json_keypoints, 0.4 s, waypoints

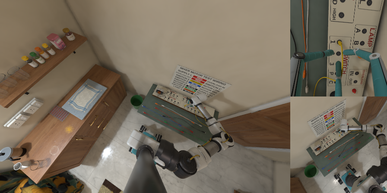R 624 -261 881, 11 2 -99, 90 -44 9, 28, tips 0 -21 199, 17 10 199, -18 10 199. Base. Camera 32 20 1992, 37 20 -91, 46 -89 0
{"arm": {"points": [611.3, -262.9, 1000.1, 602.5, -250.5, 878.7, 645.4, -271.5, 882.9], "thumb": [0.0, -20.9, 199.2], "index": [17.3, 10.2, 199.5], "middle": [-17.6, 9.7, 199.0]}, "base": [0.0, 0.0, 0.000]}

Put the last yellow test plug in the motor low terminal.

{"arm": {"points": [582.7, -307.0, 1006.5, 587.4, -303.8, 884.3, 633.1, -295.2, 895.6], "thumb": [0.0, -21.3, 198.8], "index": [17.5, 10.5, 199.2], "middle": [-17.8, 9.8, 199.0]}, "base": [-0.1, -0.1, 0.000]}
